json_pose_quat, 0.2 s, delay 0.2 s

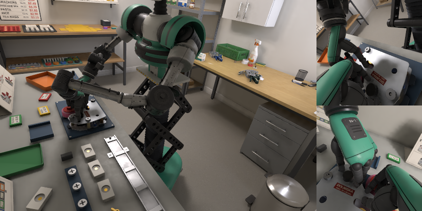R 434 38 51, 1 34 -94, 100 0 1, 1, tips 15 33 125, 16 55 125, 6 44 74, -10 40 66, -21 39 60. L 457 102 52, 0 1 -100, 43 90 1, 25, tips 15 -20 124, 15 -75 125, 6 -44 74, -10 -40 66, -22 -39 60. Base. Camera 598 838 537, -52 -69 -51, -83 55 10
{"right": {"position": [0.434, 0.038, 0.051], "rotation": [0.118, -0.697, -0.697, -0.126], "gripper": 0.001, "thumb": [0.015, 0.033, 0.125], "index": [0.016, 0.055, 0.125], "middle": [0.006, 0.044, 0.074], "ring": [-0.010, 0.040, 0.066], "little": [-0.021, 0.039, 0.060]}, "left": {"position": [0.457, 0.102, 0.052], "rotation": [0.002, 0.222, 0.975, 0.004], "gripper": 0.025, "thumb": [0.015, -0.020, 0.124], "index": [0.015, -0.075, 0.125], "middle": [0.006, -0.044, 0.074], "ring": [-0.010, -0.040, 0.066], "little": [-0.022, -0.039, 0.060]}, "base": [0.000, 0.000, 0.000]}

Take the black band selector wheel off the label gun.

{"right": {"position": [0.432, 0.038, 0.037], "rotation": [0.122, -0.698, -0.696, -0.114], "gripper": 0.000, "thumb": [0.015, 0.040, 0.124], "index": [0.015, 0.060, 0.126], "little": [-0.022, 0.039, 0.060]}, "left": {"position": [0.458, 0.102, 0.051], "rotation": [0.001, 0.222, 0.975, 0.005], "gripper": 0.007, "thumb": [0.015, -0.032, 0.124], "index": [0.016, -0.061, 0.126], "middle": [0.006, -0.044, 0.075]}}
